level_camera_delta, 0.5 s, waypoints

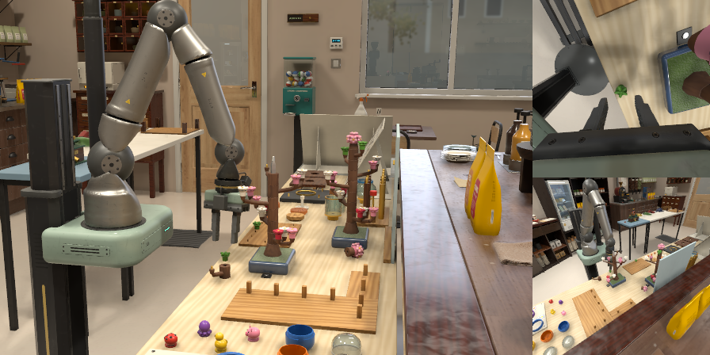R -106 463 1529, -5 99 -12, 90 0 -43, 44. Camera 526, 0 19 98, 100 0 0

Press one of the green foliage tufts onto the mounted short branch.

R501544500500500500500
